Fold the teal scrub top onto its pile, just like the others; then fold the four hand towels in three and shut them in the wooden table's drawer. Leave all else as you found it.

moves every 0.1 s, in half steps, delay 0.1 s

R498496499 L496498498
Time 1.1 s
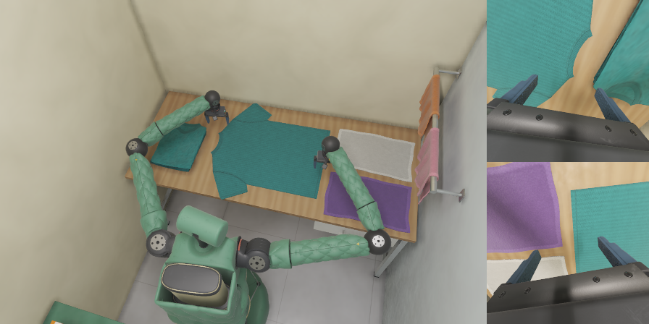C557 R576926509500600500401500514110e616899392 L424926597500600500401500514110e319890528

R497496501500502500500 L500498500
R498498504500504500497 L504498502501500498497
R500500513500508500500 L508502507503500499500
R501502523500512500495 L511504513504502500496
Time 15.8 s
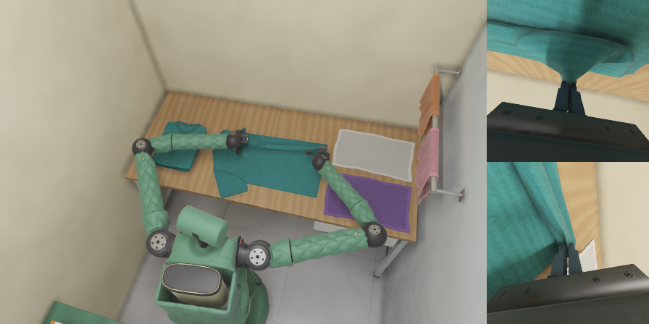C557 R581961563522558579516418556005e616909404 L460949589520567571404500527004e325895532

L495546493
L496548491e510528508
L496538491
L498522492
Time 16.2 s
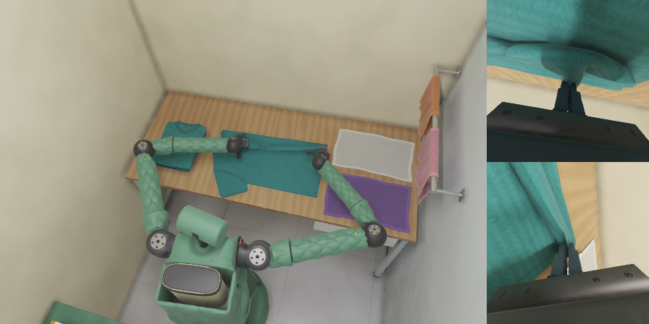C557 R581961564522558579516418556005e616910404 L460959588520567571404500527004e325900533

L496508495
hold
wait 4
L498498499
hold
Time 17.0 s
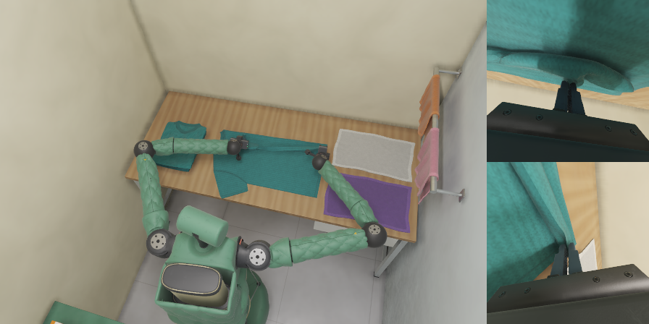C557 R581961564522558579516418556005e616910404 L460961588520567571404500527004e325901533

hold
L498496499
hold
L498494499
L499486502
L502472508
L504452518
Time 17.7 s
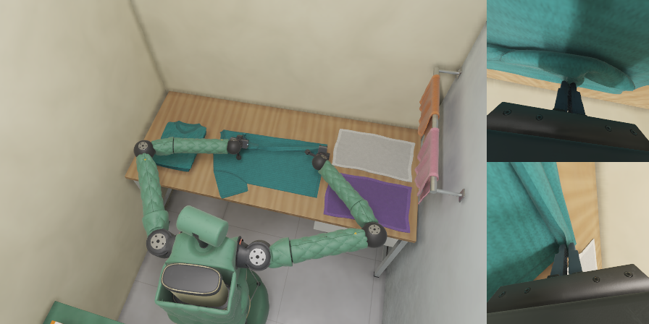C557 R581961564522558579516418556005e616910404 L460958589520567571404500527004e325900533

L506438526e516474500
L510432533e521470500
L511430538e527472501
L509438542
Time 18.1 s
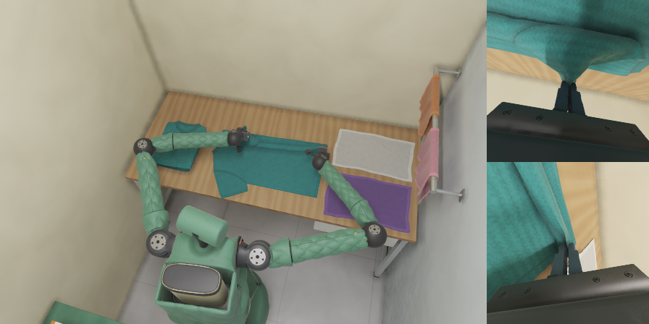C557 R581961564522558579516418556005e616909404 L462945596520567571404500527004e328893532

L509448542
L512454545
L514462546
L514466549e537496507
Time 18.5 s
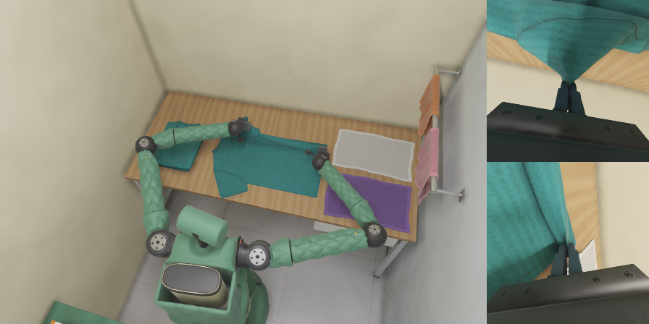C557 R581961564522558579516418556005e616909404 L466935608520567571404500527004e332890532

L512468552e542496507
L513472551e539504508
L513478548e543508510
L508486536
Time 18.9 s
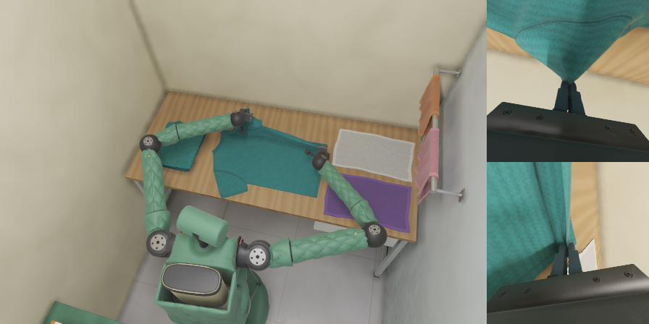C557 R581961564522558579516418556005e616909404 L468930618520567571404500527004e338889533

L504492523
R498496499501500498500 L500494509
hold
hold
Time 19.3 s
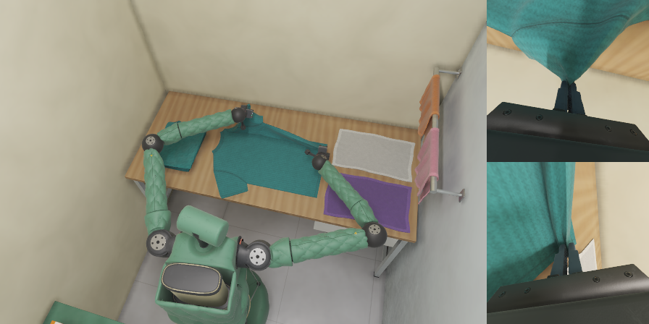C557 R581961564522557579515418555005e616909404 L469930621520567571404500527004e340889534

hold
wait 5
L503502515499500502500
L510510533496500503500
L514516549495500502500
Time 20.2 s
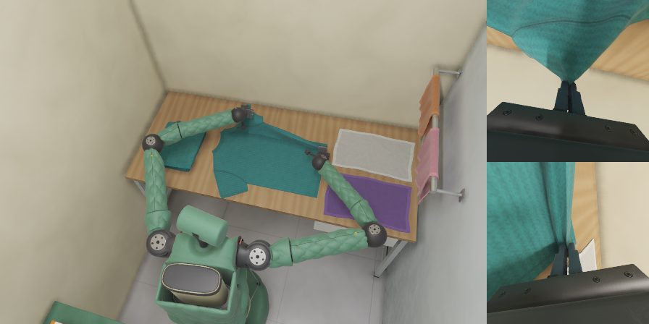C557 R581961564522557579515418555005e616909404 L470931625520568570404500527004e343890535

L516518559493500501500e564524512
L516518563492498502500
R497494496 L517516560494500503500
L513514551495500502500
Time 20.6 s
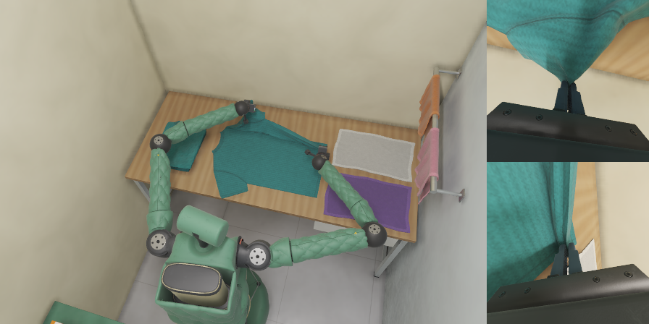C557 R581961564522557579515418555005e616910404 L474936638518573566404500527004e355894537

L507510541496500500500
L502504522
hold
hold
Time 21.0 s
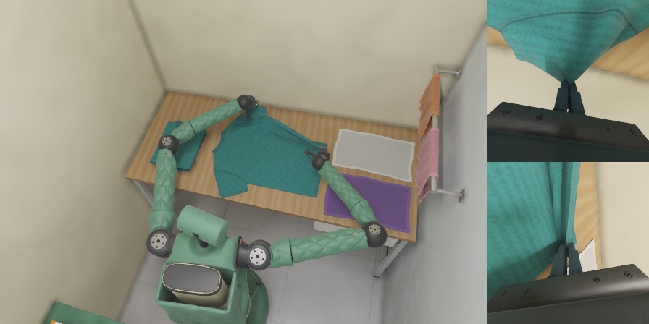C557 R581961564522557579515418555005e616910404 L475938644518574564404500527004e359897537

hold
hold
hold
hold
hold
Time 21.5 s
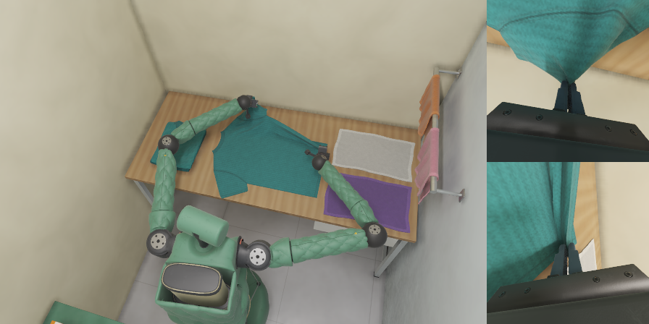C557 R581961564522557579515418555005e616910404 L476938644519574564404500527004e359897537

hold
L495490493
L493484485503498499500
L489474471505498498500e492488498
L485468457507500499500e480482496
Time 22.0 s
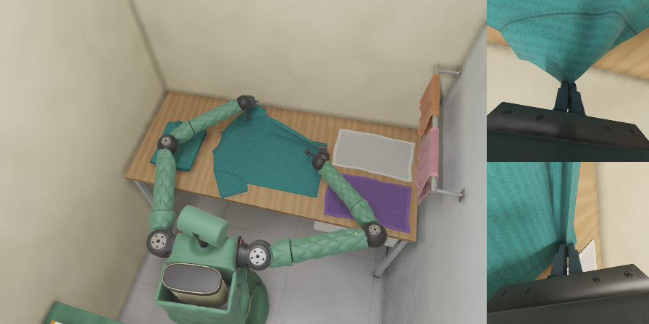C557 R581961564522557579515418555005e616910404 L475936642518573565404500527004e356895537

L481462447510500499500e467480493
L480464437511500497500
L478472436511500497500
L476480435514500496500
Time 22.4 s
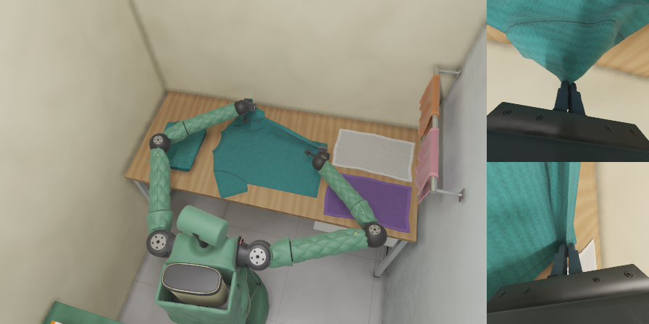C557 R581961564522557579515418555005e616910404 L472929630520568571404500527004e345889535

L479488434514500496500e464496494
L481492435511500497500e469496494
L480492437511500497500e471500495
L478498436511500497500e472506496
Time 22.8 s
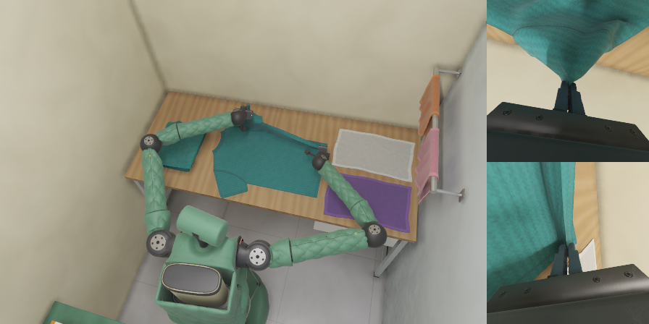C557 R581961564522557579515418555005e616909404 L468927616521560577404500527004e335887532

L478510436511500497500e474512497
L478522436511500497500e478518499
L479528438511500497500e477524501
L482532445511500497500e485526503
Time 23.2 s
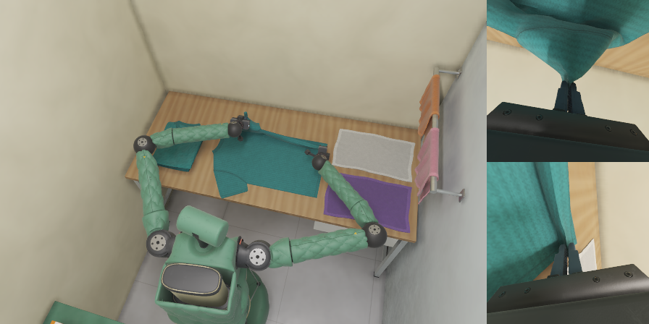C557 R581961564522557579515418555005e616910404 L463931601523552582404500527004e327889531

L484534450511500497500e491528504
L486536456508500498500e493530505
L486538463506500497500e497530505
L489530474505500498500
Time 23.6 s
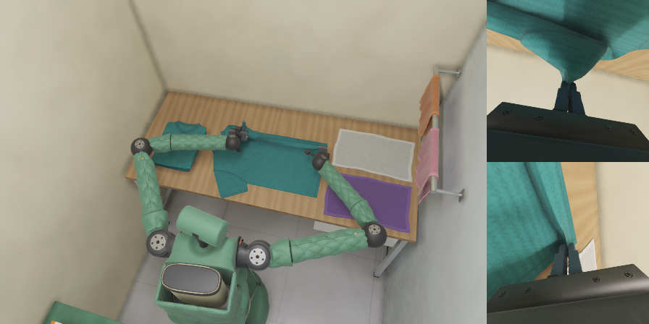C557 R581961564522557579515418555005e616909404 L461939592524546585404500527004e323894531

L493522483504500500500
L497512489503500499500
L497506494
hold
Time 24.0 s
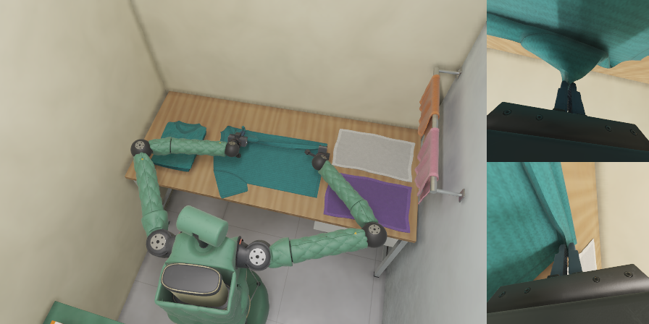C557 R581961564522557579515418555005e616910404 L460943589524544587404500527004e322897531

hold
L498496499
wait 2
L496500491
R497496496 L494504485503500499500
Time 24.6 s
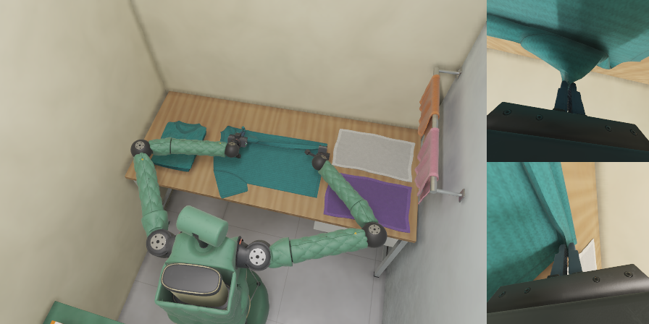C557 R581961564522557579515418555005e616909404 L460944588524544586404500527004e322897531

R497496494 L492510477
R497496494 L489512471505500498500
R497496494 L488514468e501514503
R495498493 L489516466504500497500e504510502
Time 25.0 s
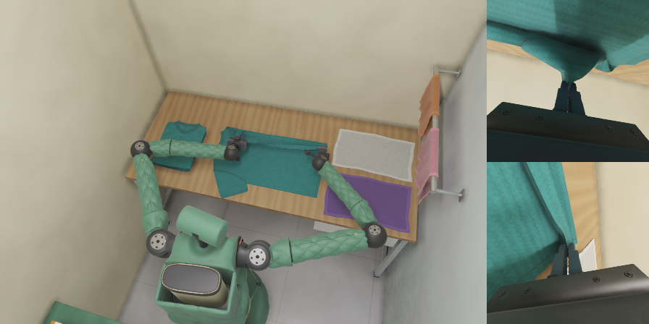C557 R581961563522557579515418555005e616910403 L458946583525541588404500527004e321899531

R496498491 L490514469505498498500e503516504
R498498492 L490514469e504522505
L490510476503500499500e501514503
R496496495 L492506482
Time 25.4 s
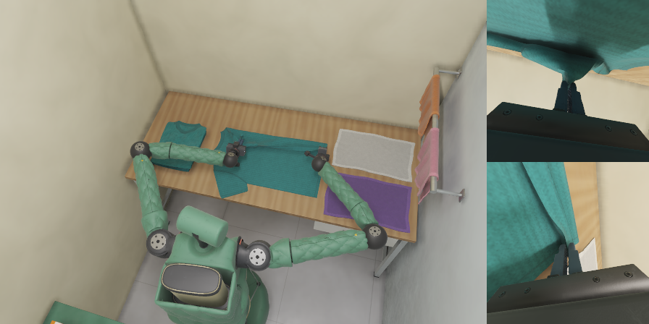C557 R581962562522557579515418555005e616910402 L457950577525538589404500527004e320901531

L494502490
hold
hold
hold
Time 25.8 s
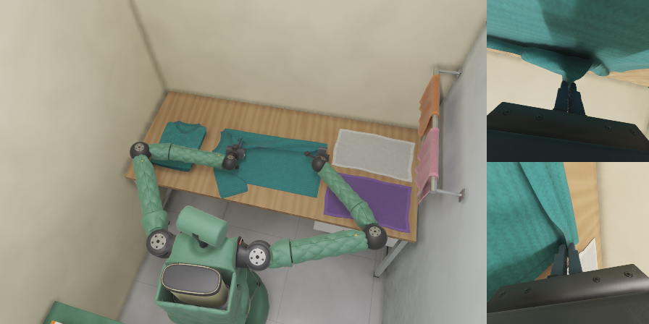C557 R580962561522557579515418555005e616911402 L456951575525538589404500527004e319902531

R498496499500500500497 L498496499503500499509
hold
R498496499500500500505 L499498497500500500510
L497498496500500500508
L496496498500500500500
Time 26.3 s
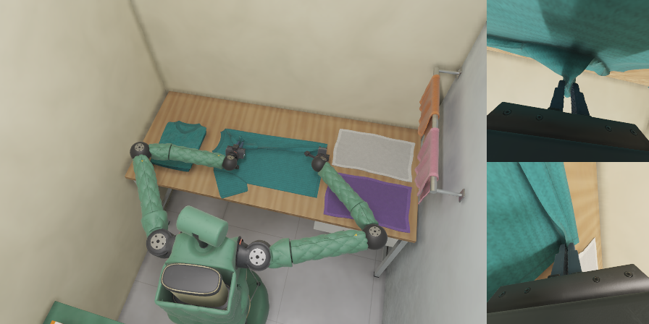C557 R580962561522558579515418555009e616911402 L456951575525537589404500527014e319902531

hold
R497494496500500500509 L498496499500500500512
L499498497
hold
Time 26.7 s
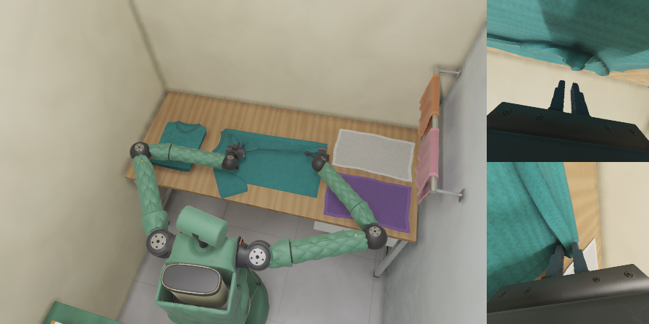C557 R580962561522558579515418556018e616911402 L456951575525538589404500527025e319902531

hold
R498494499500500500509 L496496498500500500513
hold
R497492496501500498508 L497496496500500500512
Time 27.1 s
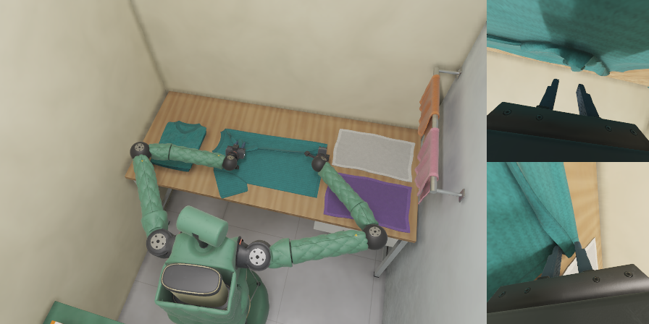C557 R580961561522558579516418556027e616911402 L456951575525538589404500527038e319902531

L498498495
R497490494497500501500 L497496494497500501500
R495486488491500504500 L494492490489500503500
R493478480485500506503 L493484485482500504500
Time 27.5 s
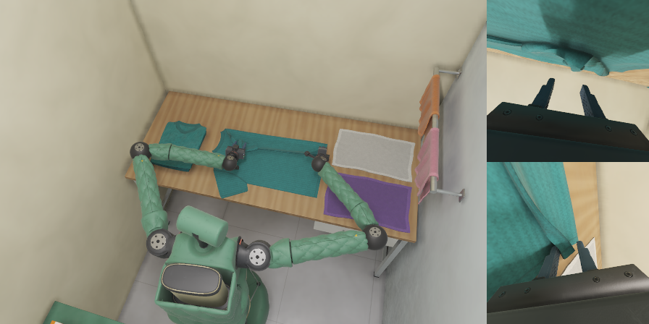C557 R580960560522559578516419557035e616910401 L456951574525540588404499527050e319901531

R490468472484500505500 L494474478479500505500e500472496
R488458464484500505500 L491466475481500506500e501466494
R485450457482500504500 L491456470480500507500e501466494
R484448455484500505500 L490454469481500506500e499468493
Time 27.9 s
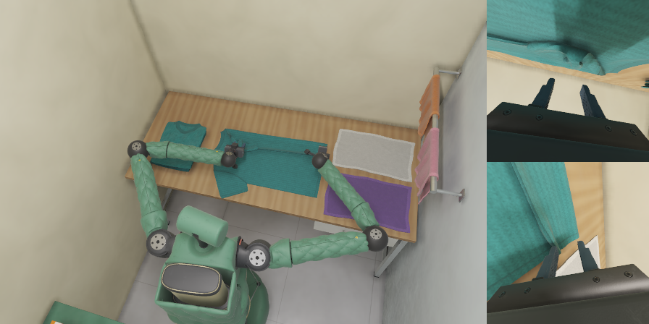C557 R578952553519570569519428567038e617909398 L454944569523555581404500527050e317894529

R485450457486500504500 L490454469482500504500e498468492
R488458464487500502503 L489464474485500503500
R491470475490500501500 L493472483491500504500
R494482485 L495484493496500503500
